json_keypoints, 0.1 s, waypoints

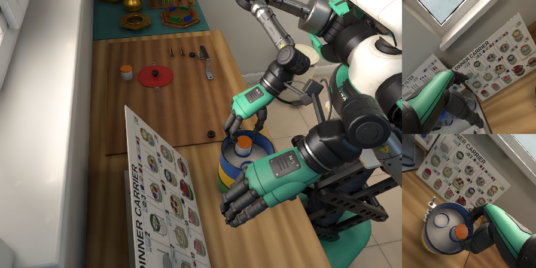R 436 63 179, 0 2 -100, 99 17 0, 47, tips 15 16 124, 24 78 125, 6 78 125, -10 41 60, -22 40 54. L 505 334 315, 0 0 -100, -100 0 0, 96, tips 15 12 123, 21 -106 124, 4 -106 125, -13 -107 122, -28 -104 102. Base. Camera 669 597 802, -14 -66 -74, -98 18 2
{"right": {"points": [435.9, 60.7, 298.9, 403.2, 56.9, 178.8, 469.1, 68.3, 179.1], "thumb": [15.1, 15.8, 124.5], "index": [23.5, 77.8, 125.4], "middle": [6.5, 77.6, 125.4], "ring": [-9.8, 40.6, 60.1], "little": [-21.9, 40.2, 54.0]}, "left": {"points": [505.0, 334.1, 435.2, 446.9, 334.0, 315.3, 562.9, 334.0, 315.2], "thumb": [15.1, 12.0, 123.1], "index": [21.1, -105.7, 124.2], "middle": [4.0, -106.2, 125.3], "ring": [-12.5, -106.9, 121.5], "little": [-28.1, -104.4, 102.2]}, "base": [0.0, 0.0, 0.000]}

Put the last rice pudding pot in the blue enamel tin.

{"right": {"points": [446.5, 40.2, 333.6, 414.4, 35.7, 213.2, 480.8, 47.3, 213.9], "thumb": [15.3, 16.0, 124.5], "index": [23.5, 78.1, 125.4], "middle": [6.5, 77.3, 125.3], "ring": [-9.8, 40.6, 64.6], "little": [-21.1, 39.7, 55.7]}, "left": {"points": [504.7, 334.0, 435.2, 446.7, 334.1, 315.2, 562.7, 334.1, 315.2]}, "base": [0.4, -0.1, 0.000]}
